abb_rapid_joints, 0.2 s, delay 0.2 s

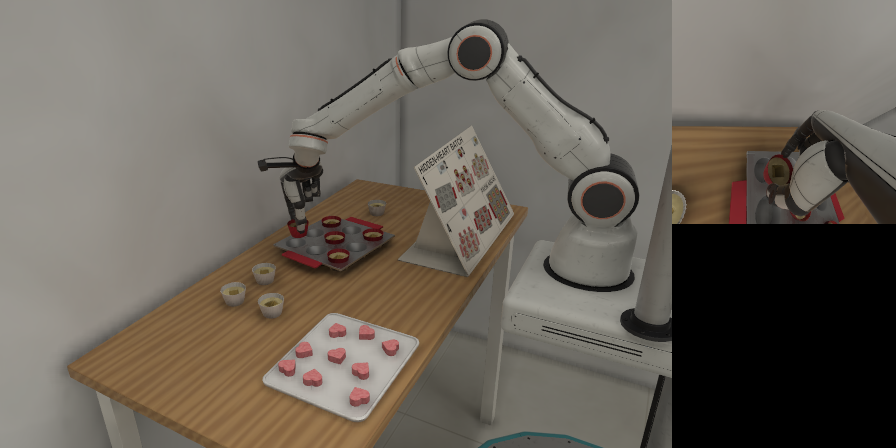R joints -9 38 85 -57 48 67, 775 20 968, -3 0 -100, 75 -66 -2, 33, tips 22 28 177, 21 103 178, 9 62 95, -14 59 84, -31 58 76. Torso joints 581. Base. Camera -13 1084 1558, 48 -77 -42, -86 -51 -4
MoveAbsJ [-8.7,38.0,85.4,-56.9,48.2,67.4], vmax, fine, tool0;
g_MoveTo 33.0;
Set_thumb [21.7,28.4,176.6];
Set_index [21.2,103.0,177.8];
Set_middle [9.3,62.4,94.7];
Set_ring [-14.4,59.3,84.0];
Set_little [-30.6,57.7,75.9];
Set_torso [580.7];
Set_base [0.0,0.0,0.0];

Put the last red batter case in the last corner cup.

MoveAbsJ [-7.9,38.8,84.7,-57.1,44.8,67.5], vmax, fine, tool0;
g_MoveTo 17.5;
Set_thumb [21.3,33.7,175.4];
Set_index [21.6,98.4,177.2];
Set_middle [9.3,62.4,93.7];
Set_ring [-14.3,58.9,84.2];
Set_little [-29.9,57.3,76.3];
